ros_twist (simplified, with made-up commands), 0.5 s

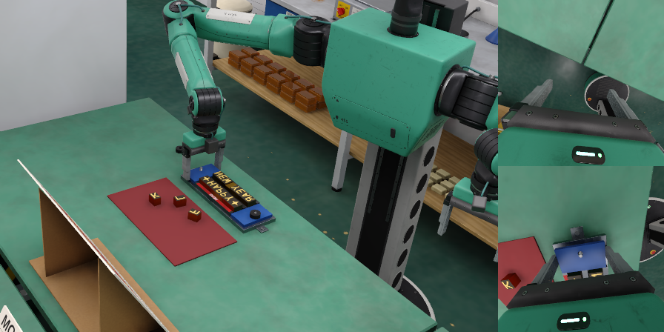R 411 -333 28, 0 1 -100, -97 25 0, 92. L 467 424 233, 0 0 -100, 0 -100 0, 110. Base. Camera 1672 721 1055, -70 -50 -52, -62 78 9

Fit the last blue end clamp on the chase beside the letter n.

right_twist: {linear: {x: 0.000, y: 0.001, z: -0.008}, angular: {x: 0.00, y: 0.00, z: 0.00}}
right_gripper: {position: 0.107}
left_twist: {linear: {x: 0.000, y: 0.000, z: 0.000}, angular: {x: 0.00, y: 0.00, z: 0.00}}
left_gripper: {position: 0.110}
cmd_vel: {linear: {x: 0.000, y: 0.000}, angular: {z: 0.000}}
